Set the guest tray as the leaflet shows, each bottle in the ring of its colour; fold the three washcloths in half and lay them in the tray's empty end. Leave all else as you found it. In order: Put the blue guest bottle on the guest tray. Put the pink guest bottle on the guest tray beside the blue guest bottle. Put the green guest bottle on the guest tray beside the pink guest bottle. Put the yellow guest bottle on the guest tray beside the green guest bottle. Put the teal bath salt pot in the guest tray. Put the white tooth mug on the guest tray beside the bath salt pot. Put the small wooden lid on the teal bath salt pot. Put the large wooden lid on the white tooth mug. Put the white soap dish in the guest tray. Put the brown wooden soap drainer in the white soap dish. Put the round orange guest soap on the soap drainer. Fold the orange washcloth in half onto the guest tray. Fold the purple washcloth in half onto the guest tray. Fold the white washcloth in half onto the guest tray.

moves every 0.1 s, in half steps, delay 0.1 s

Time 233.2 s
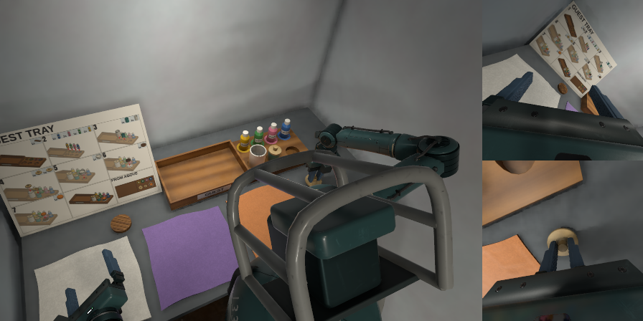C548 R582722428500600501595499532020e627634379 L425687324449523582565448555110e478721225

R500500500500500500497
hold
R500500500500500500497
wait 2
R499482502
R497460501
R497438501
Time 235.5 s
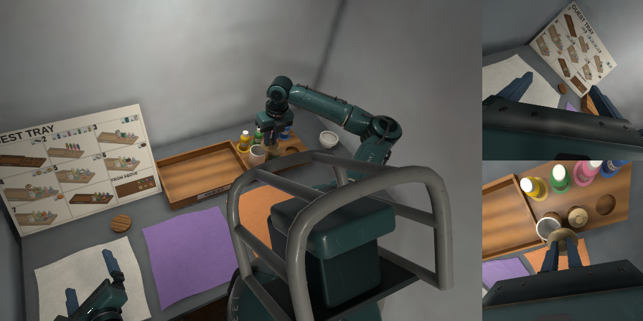C548 R536691440501600500592499539016e604644406 L425687324449524582565448555110e478721225

R466526509
R485528504
R497518501
hold
hold
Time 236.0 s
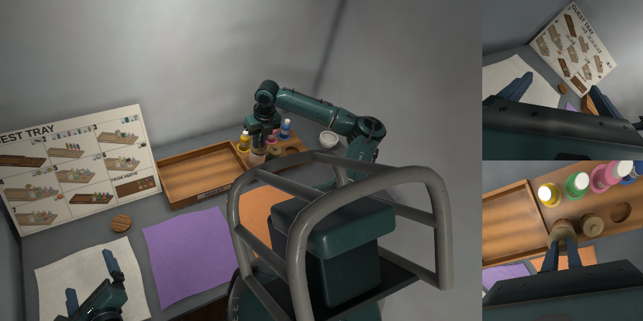C548 R529697442501600501592499540016e596648411 L425687324449523582565448555110e478721225

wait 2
R501502498
R501506498
R503510499
R502512501
R500512500
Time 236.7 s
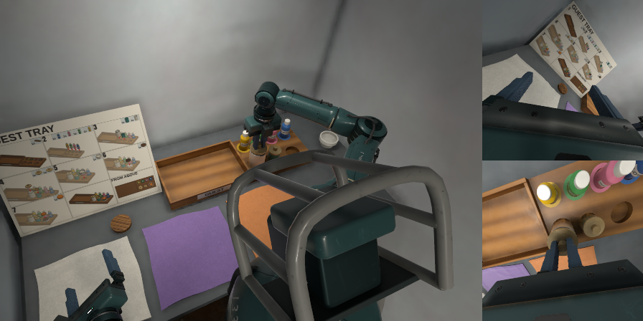C548 R529698442501600501592499540016e597648410 L425687324449523582565448555110e478721225

R500512500
R500512500
R500512500
R500500500
hold
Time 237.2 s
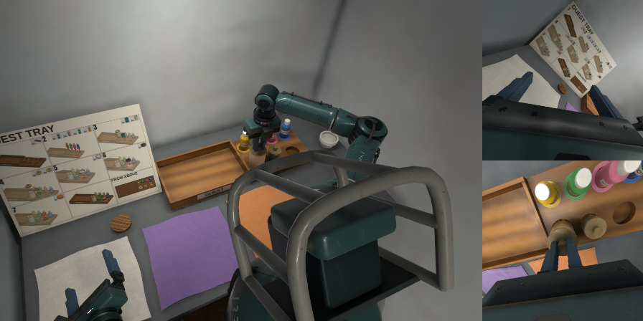C548 R529700442500600501592499540016e597648410 L425687324449523583565448555110e478721225

hold
hold
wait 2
R500500500500500500520
hold
hold
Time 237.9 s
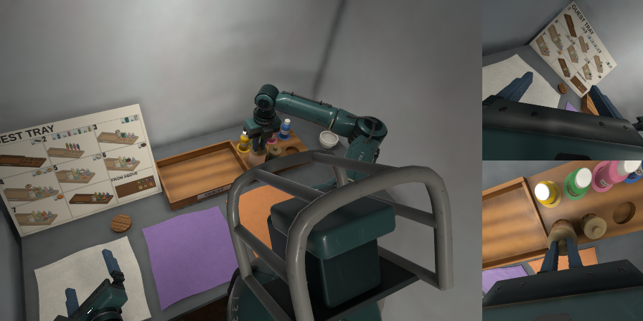C548 R529700442501600501592499540022e597648410 L425687324449523582565448555110e478721225

hold
hold
hold
R500482500500500500540
R504464502500500500540
R518454508500504500540
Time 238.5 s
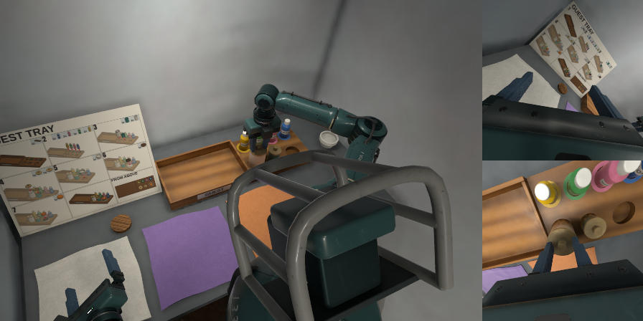C548 R529700442501600501592499540036e597648410 L425687324449523582565448555110e478721225

R534456517502508501540
R552472527504514502540
R566492533504522500533
R575502537504526500500
R579504539506524501500
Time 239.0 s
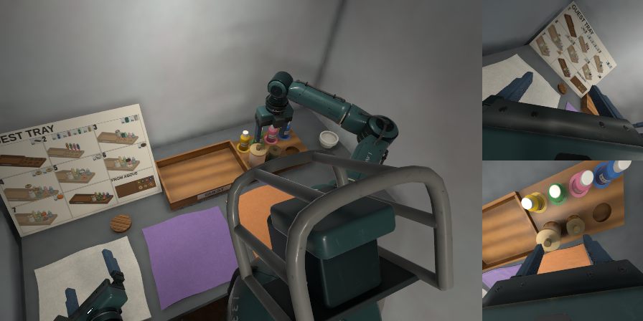C548 R540691447500600503595499531081e603644406 L425687324449523583565448555110e478721225

R581504539506524501500
R581504539506524501500
R580504541504524500500
R580504541504524500500
R580504541506524501500e520496480
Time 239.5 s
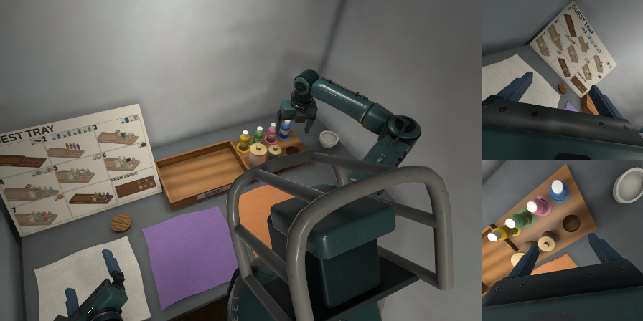C548 R560692457501600508600498509096e611637399 L425687324449523583565448555110e478721225

R581502539506524501500e516496483
R581502539506524501500
R581506539507524499500
R577508538507524499500
R574514536504522500500
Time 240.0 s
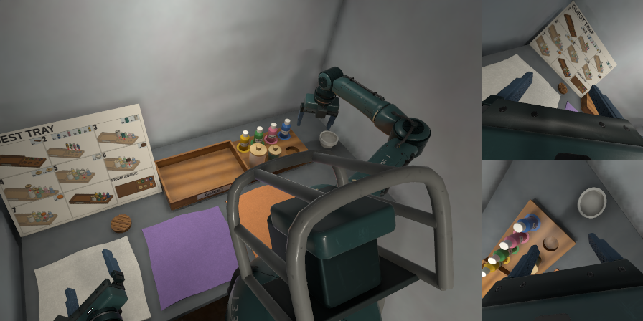C548 R580692467502599512599499489096e615635395 L425687324449523583565448555110e478721225

R566530533504514500500
R558548532
R550554526
R541552520
R530540515
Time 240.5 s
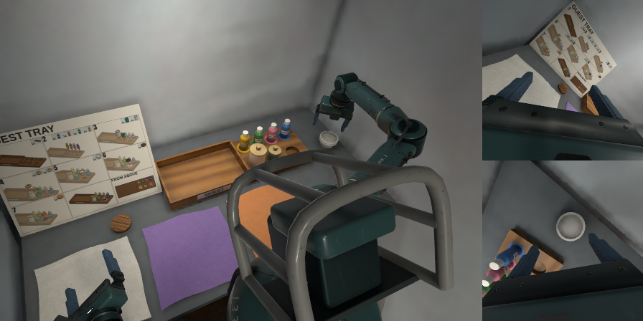C548 R598702476504599515597500477096e614637396 L425687324449524583565448555110e478721225

R521528511500500500500
R510514507
hold
hold
R503508499
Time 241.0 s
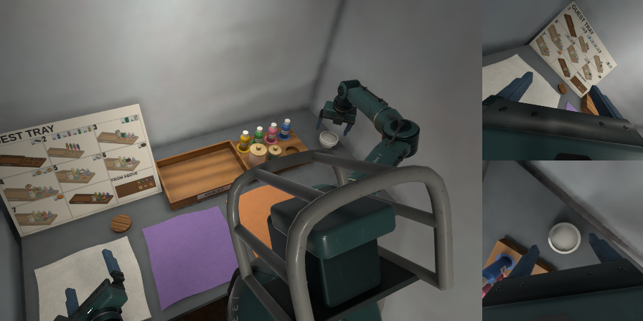C548 R603708479504599515597500477096e612639398 L425687324449523582565448555110e478721225

R503518499
R503530499
R504538500
R502542501
R500540500
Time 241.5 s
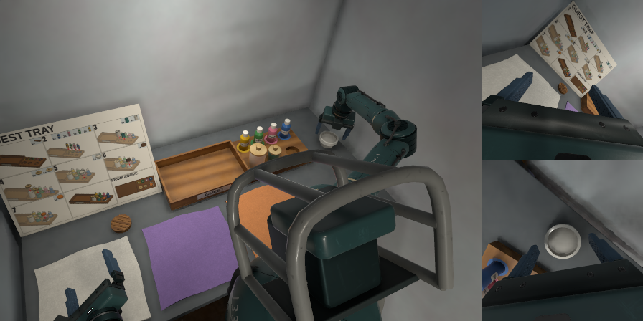C548 R604715479504599515597500477096e612640399 L425687324449523582565448555110e478721225

R500530500
R502518501
R500508500
hold
hold
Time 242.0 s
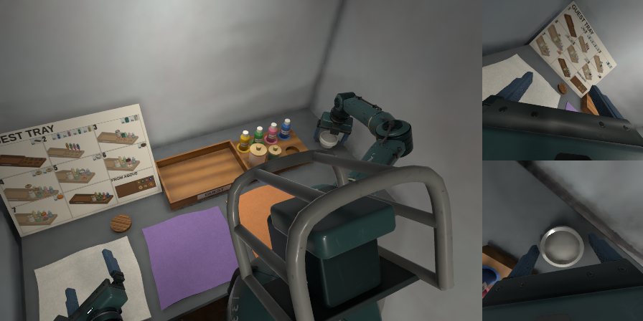C548 R604721479504599515597500477096e610642401 L425687324449523582565448555110e478721225

R500500500
R500500500500500500495
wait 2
R500500500500500500495
hold
R500500500500500500495
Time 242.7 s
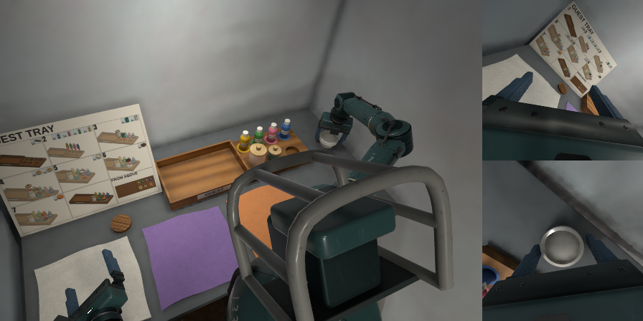C548 R604721479504599515597500477086e610642401 L425687324449523582565448555110e478721225

hold
R500500500500500500495
hold
R500500500500500500495
hold
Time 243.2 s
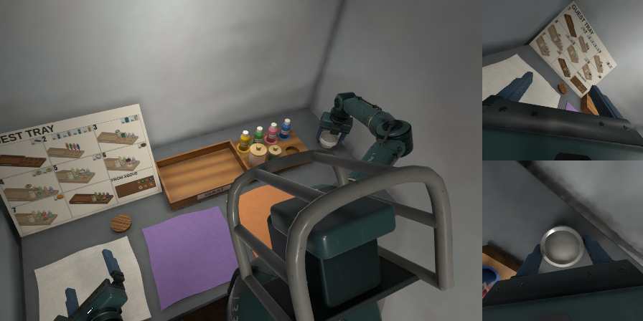C548 R604721479504599515597499477076e610642401 L425687324449523582565448555110e478721225

R500500500500500500495
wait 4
R500482500
R498464499
R497442497
R488432493
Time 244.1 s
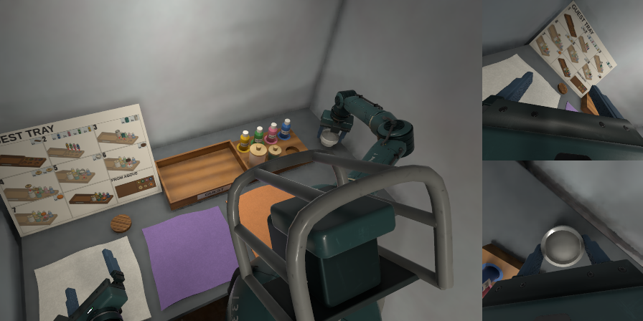C548 R604717479504599515597499477073e611641400 L425687324449524582565448555110e478721225

R466442483
R442464473
R426484464
R423492460500500500500
R423496460e504498495
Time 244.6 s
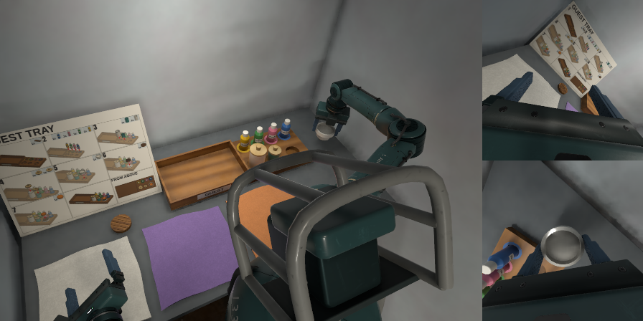C548 R593705474504599515597499477073e614636396 L425687324449523582565448555110e478721225

R423498462
R421498461
R423500462
R434510467
R448522475
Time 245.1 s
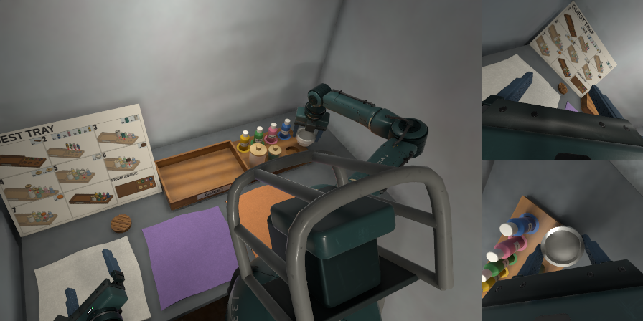C548 R573705463504599516597499477073e614636396 L425687324449524582565448555110e478721225

R468528484
R485526494
R496516498
hold
hold
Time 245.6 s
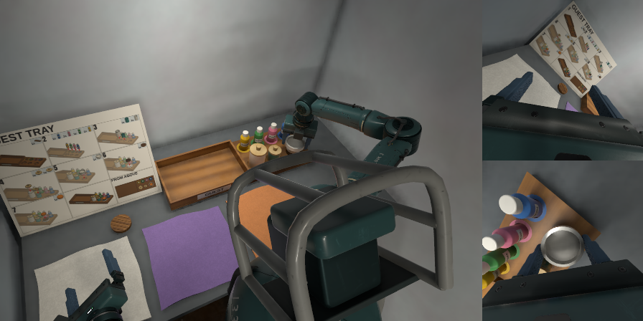C548 R565711460504599515597500477073e612637398 L425687324449523582565448555110e478721225

hold
R500502500
R502504501
R502506501
R500508500
R500510500
